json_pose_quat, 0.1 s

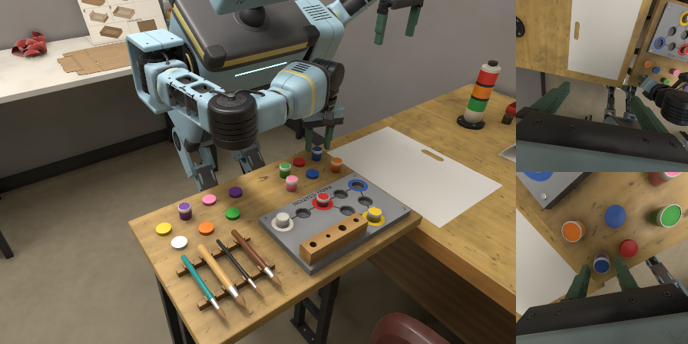R 347 71 44, 0 -1 -100, -34 -94 1, 44. L 366 285 316, 0 0 -100, 0 -100 0, 110. Base. Camera 990 -563 610, -67 45 -59, 56 83 0
{"right": {"position": [0.347, 0.071, 0.044], "rotation": [0.005, 0.985, -0.172, 0.002], "gripper": 0.044}, "left": {"position": [0.366, 0.285, 0.316], "rotation": [0.000, 1.000, 0.001, 0.000], "gripper": 0.110}, "base": [0.000, 0.000, 0.000]}

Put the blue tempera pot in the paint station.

{"right": {"position": [0.347, 0.072, 0.030], "rotation": [0.002, 0.985, -0.172, 0.002]}, "left": {"position": [0.367, 0.285, 0.316]}}
